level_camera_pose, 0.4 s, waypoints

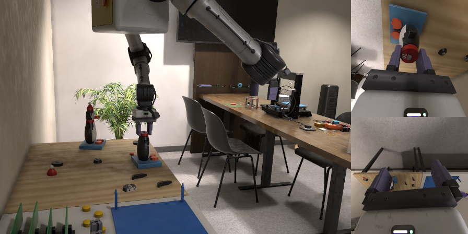R 358 187 1311, 0 100 0, 45 0 -89, 94. L -124 378 1381, -1 100 0, -92 -1 -38, 37. Base. Camera 1323, 1 22 98, 100 -4 0
R590547578500600500545500411094 L469594595499600500408499462037 B500500500

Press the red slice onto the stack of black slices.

L469598595499600500408499462028
